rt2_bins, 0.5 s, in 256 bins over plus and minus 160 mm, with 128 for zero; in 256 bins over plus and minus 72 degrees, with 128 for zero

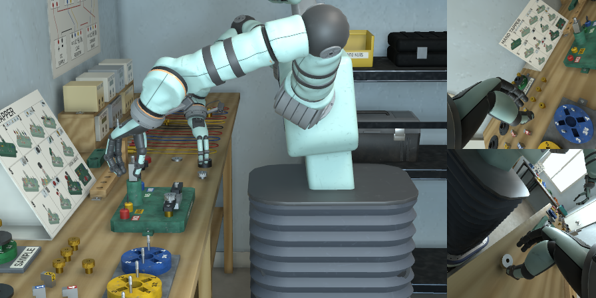R 315 -204 58, 0 1 -100, -15 99 1, 40, tips 12 13 105, 20 66 105, 5 65 105. L 398 451 217, 0 0 -100, -94 34 0, 19, tips 13 -23 105, 20 -55 105, 5 -55 105. Base. Camera 133 1800 617, 6 -96 -26, -100 -6 -1

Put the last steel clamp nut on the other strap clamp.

0 128 128 126 128 128 129 130 128 128 128 128 128 128 128 128 128 128 128 128 128 128 128 194 128 128 128 128 128 128 128 128 128 128 128 128
